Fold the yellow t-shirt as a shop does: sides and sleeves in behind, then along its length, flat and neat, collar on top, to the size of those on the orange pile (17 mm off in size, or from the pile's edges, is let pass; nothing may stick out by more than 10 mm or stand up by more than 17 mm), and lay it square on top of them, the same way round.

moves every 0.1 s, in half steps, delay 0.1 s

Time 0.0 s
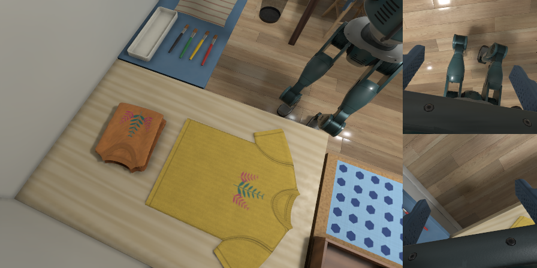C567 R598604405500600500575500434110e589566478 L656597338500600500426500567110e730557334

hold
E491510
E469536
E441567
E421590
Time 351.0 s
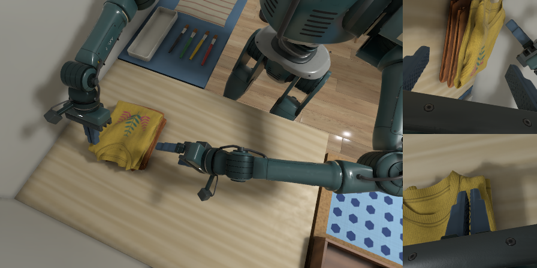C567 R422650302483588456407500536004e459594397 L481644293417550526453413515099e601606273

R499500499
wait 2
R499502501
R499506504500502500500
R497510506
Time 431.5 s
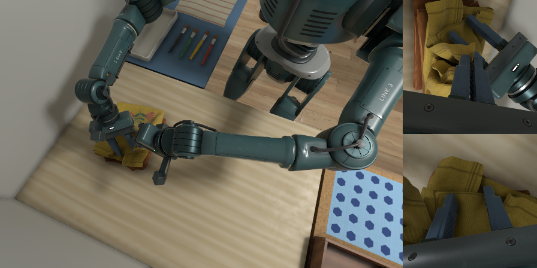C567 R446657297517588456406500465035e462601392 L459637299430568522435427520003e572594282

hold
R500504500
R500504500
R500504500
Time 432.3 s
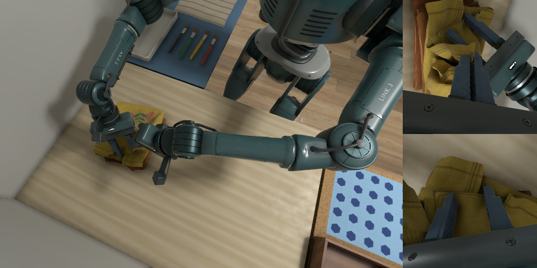C567 R446659297517588456406500465035e463602392 L459637299430568522435427520003e572594282

R500506500
hold
R500500500
hold
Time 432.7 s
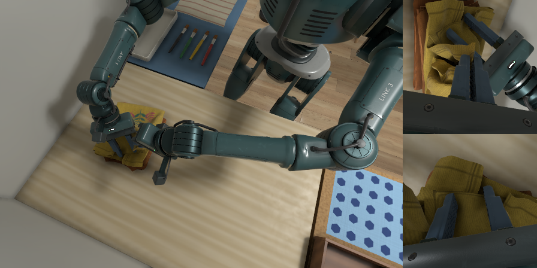C567 R446659297517588456406500465035e463602391 L459637299430568522435427521003e572594282

hold
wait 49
R500502500500500500497
hold
R500502500499500501496
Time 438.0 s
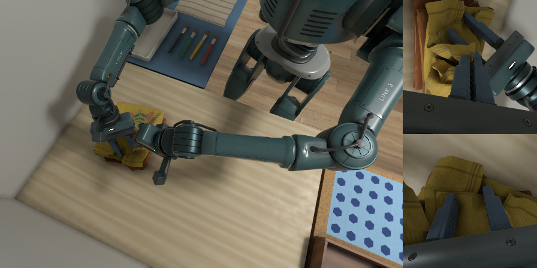C567 R446659297517588456406500465032e463602392 L459637299430568522435427520003e572594282

hold
hold
hold
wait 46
R500502500500500500495
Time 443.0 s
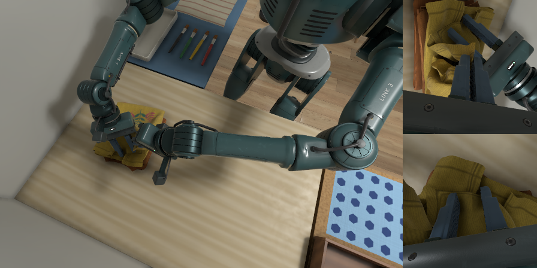C567 R446659297517588455406500465028e463602392 L459637299430568522435427520003e572594282

hold
hold
hold
R499502499501500501496
hold
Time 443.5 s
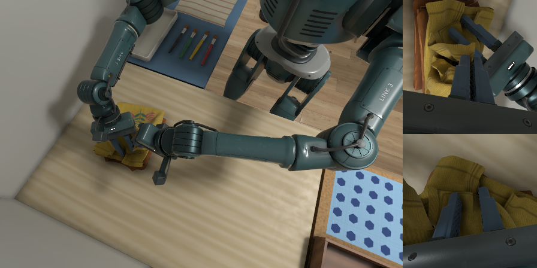C567 R446659297517588455406500465023e463602392 L459637299430568522435427520003e572594282

hold
R500502500500500500496
hold
hold
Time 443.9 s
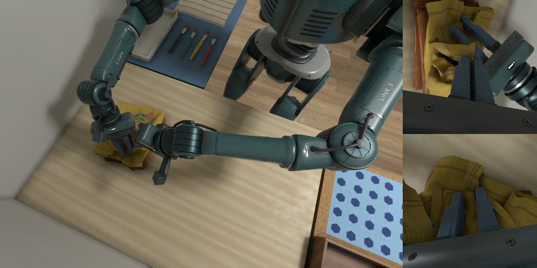C567 R446659297516588456406500465016e463602392 L459637299430568522435427520003e572594282

R499502499500500500497
hold
hold
hold
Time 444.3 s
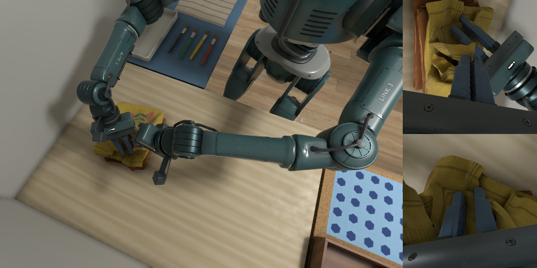C567 R446659297517588456406500465013e463602392 L459637299430568522435427520003e572594282

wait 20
R500500500500502500496
R500500500499502501493
R500498500
R500498500500500500500
hold
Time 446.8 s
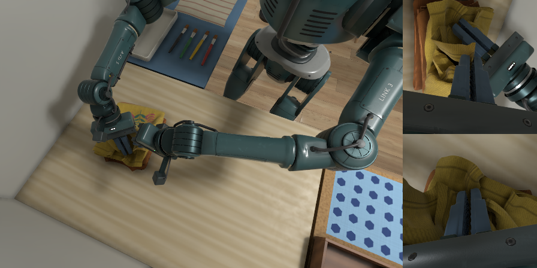C567 R446659297516588455406499466005e462602392 L459637299430568522435427520003e572594282

hold
R500500500500500500496
hold
hold
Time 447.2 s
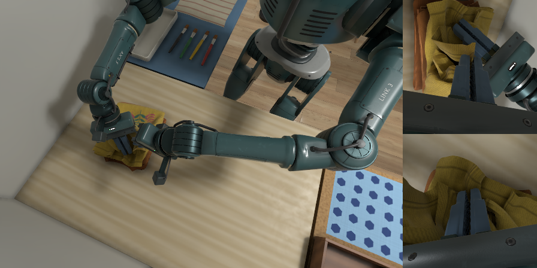C567 R446659297516588456406500466004e462602392 L459637299430568522435427520003e572594282

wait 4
R500498500
R500494500
R500490500
R500488500
R500486500
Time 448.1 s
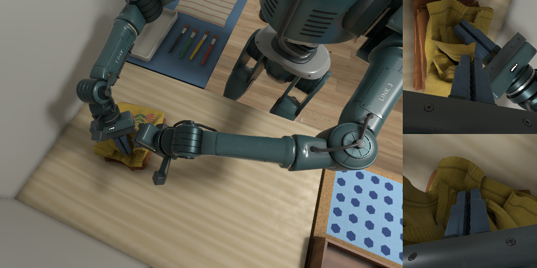C567 R446658297516588456406500466004e462601392 L459637299430568522435427520003e572594282

R500486500
R500490500
R499492499
hold
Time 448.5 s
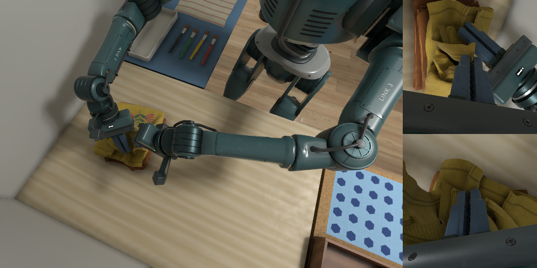C567 R446655297516588456406500466004e462600393 L459637299430568522435427520003e572594282

R501498499
hold
hold
hold
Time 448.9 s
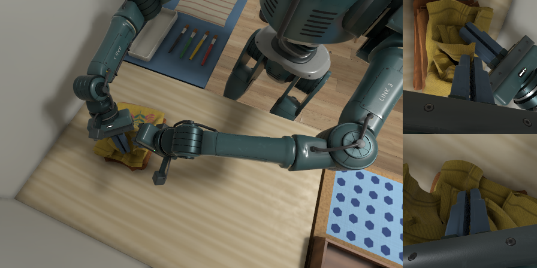C567 R446654297516588456406500466004e462600393 L459637299430568522435427520003e572594282

hold
R497504503
R493506504500498500500
R491508506
R493506504
R493506504
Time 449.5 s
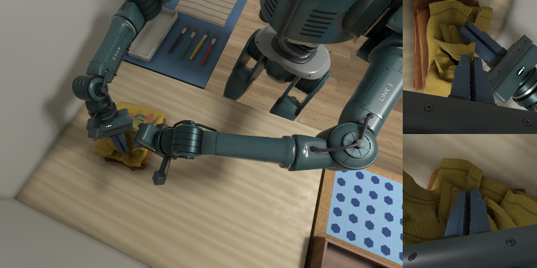C567 R445655298516588456406500465004e462600393 L459637299430568522435427520003e572594282

R496504504500500500510
R497504503501500499508
hold
R501500499500500500500
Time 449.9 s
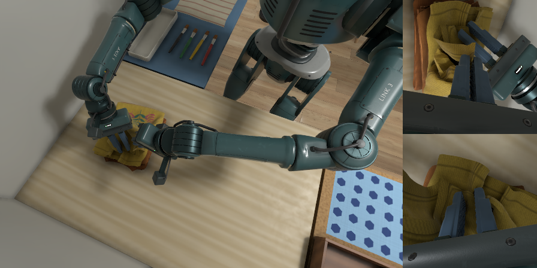C567 R444657299517588456406500465012e462601393 L459637299430568522435427520003e572594282

hold
hold
hold
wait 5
R499498501500500500508
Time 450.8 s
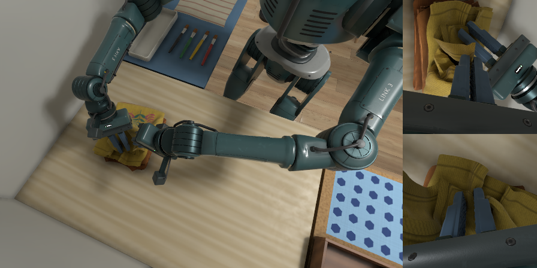C567 R444657299517588456406500465012e462601393 L459637299430568522435427520003e572594282

R499498504500502500510
R497496508
R497498511
R496500513
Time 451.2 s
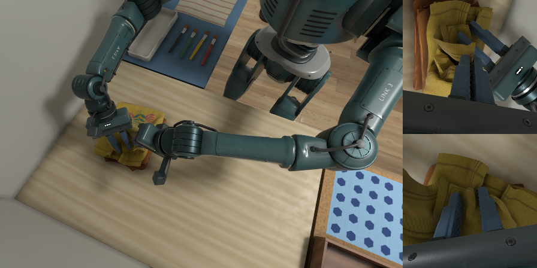C567 R444656300516588456406500466022e461601394 L459637299430568522435427520003e572594282

R494502514
R494504511
R497506506
R500506503
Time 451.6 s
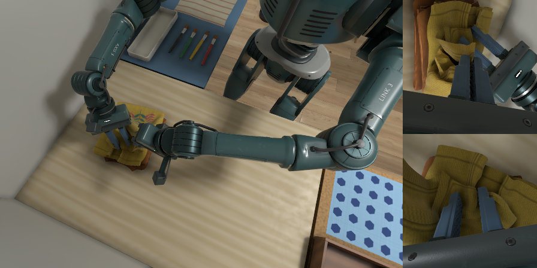C567 R443656302516588456406500466022e460601397 L459637299430568522435427520003e572594282

hold
R500502500
hold
R500502500
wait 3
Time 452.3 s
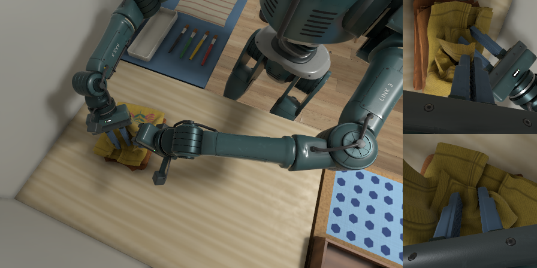C567 R443657303516588456406500466022e460601397 L459637299430568522435427520003e572594282

hold
R499500501500498500494
R497498500500498500490
R497498500500500500491
hold
R499500501500500500497
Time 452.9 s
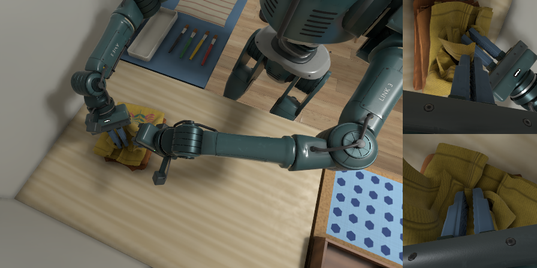C567 R443657303517588456406500465010e461601397 L459637299430568522435427520003e572594282

hold
R500500500500500500504
R500500500500500500497
R500500500500500500497
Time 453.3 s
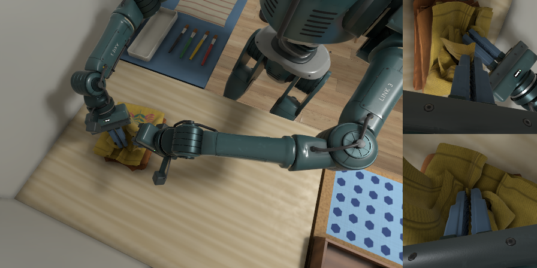C567 R443657303517588456406500465009e460601397 L459637299430568522435427520003e572594282

hold
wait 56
R500498500
R500492500
R500488500
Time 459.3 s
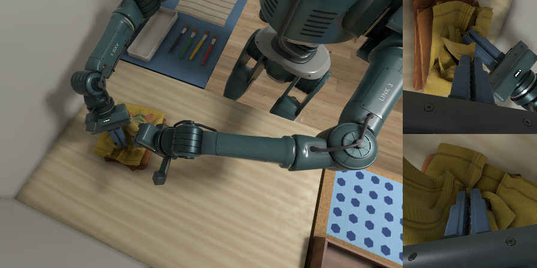C567 R443657303517588456406500465005e460601397 L459637299430568522435427520003e572594282

R500484500
R500484500
R500482500
R500486500
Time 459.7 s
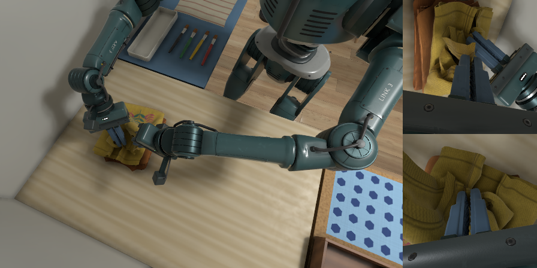C567 R443654303517588456406500465004e460600397 L459637299430568522435427520003e572594282

R500490500
R500496500
R500498500
hold
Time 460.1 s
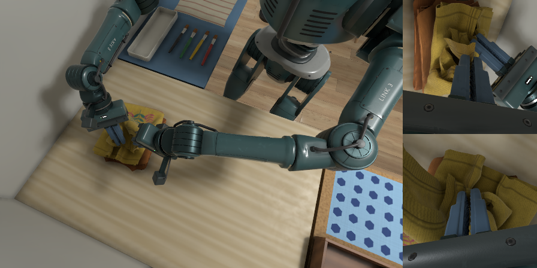C567 R443651303517588456406500465004e460599398 L459637299430568522435427520003e572594282

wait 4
R503504497
R506508494501500501500
R507514493
R507518493
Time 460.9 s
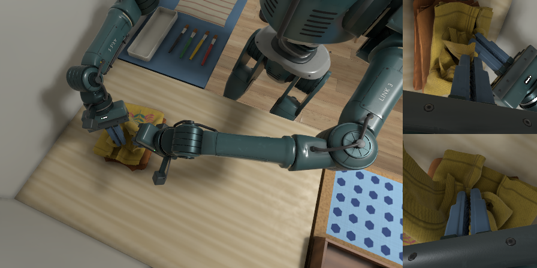C567 R443652302516588456406500465004e460599397 L459637299430568522435427520003e572594282

R507520493
R509518492
R507514493
R504512496500500500504
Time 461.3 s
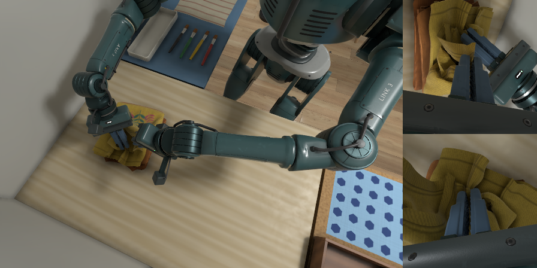C567 R445656301516589456406500465004e461601395 L459637299430568522435427520003e572594282

R501510499
R501510499500500500507
hold
R500504500500500500507
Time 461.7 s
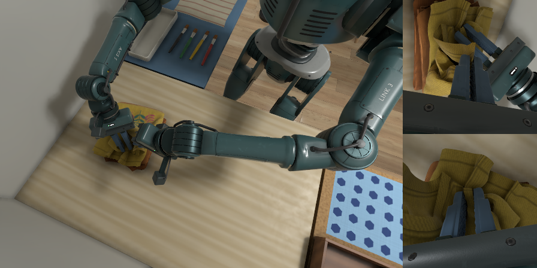C567 R445658300516589456406500465015e461602395 L459637299430568522435427520003e572594282

hold
R500502500500500500507
hold
R500502500500500500507
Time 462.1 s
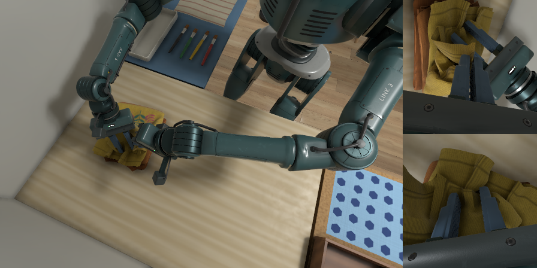C567 R445659300516589456406500465026e462602395 L459637299430568522435427520003e572594282

hold
hold
hold
R500500500500500500504
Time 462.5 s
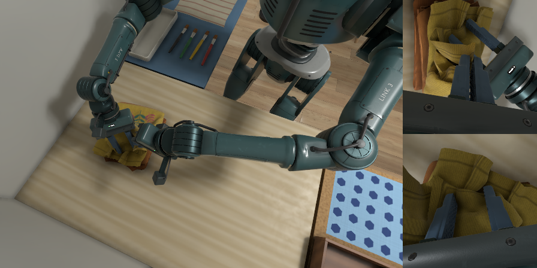C567 R445659300516589456406500465036e462602395 L459637299430568522435427520003e572594282

R499494501
R497486500500500500510
R496478499
R494470497500500500513
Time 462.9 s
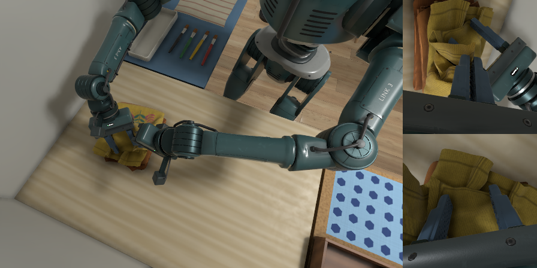C567 R445657300516589456406500465049e461601395 L459637299430568522435427520003e572594282

R492468497
R490470499500500500512
R494478500
R496482499
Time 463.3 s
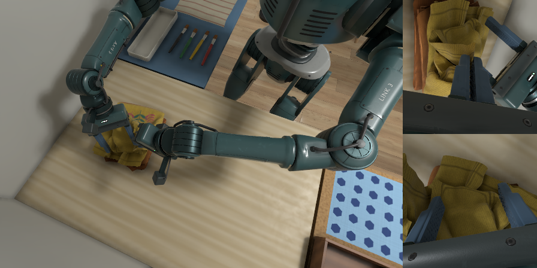C567 R443651300516588456406500465070e461599394 L459637299430568522435427520003e572594282

hold
hold
hold
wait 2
R503508497497502503496
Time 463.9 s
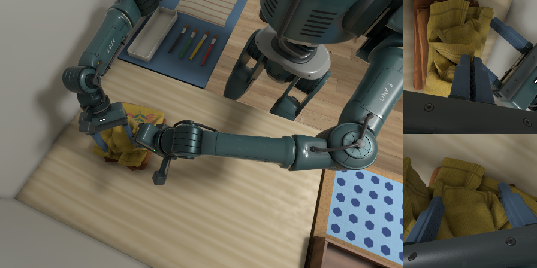C567 R443649299516589456406500465070e460597394 L459637299430568522435427520003e572594282

R506516494496504507494
R501518499497504508500
R497516500497504508500
R496514501497502508500
